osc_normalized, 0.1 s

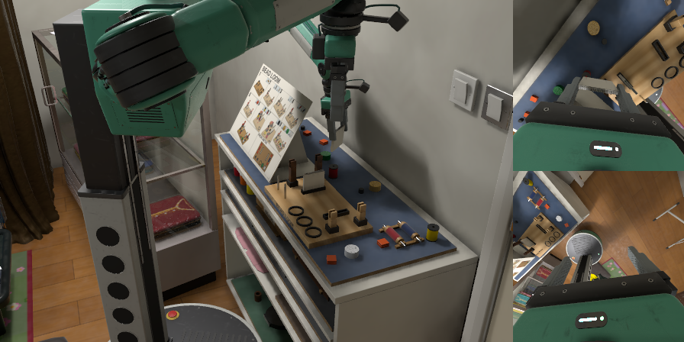R 467 -305 559, 0 0 -100, 0 -100 0, 110. L 482 340 198, 12 -6 -99, -44 -90 0, 69. Base. Camera 460 -1191 911, -13 86 -49, 99 14 -2

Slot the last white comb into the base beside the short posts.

[0.000, 0.000, 0.000, 0.000, 0.000, 0.000, -1.00, 0.010, -0.146, -0.021, -0.014, -0.017, -0.106, -0.10, 0.000, 0.000, 0.000]
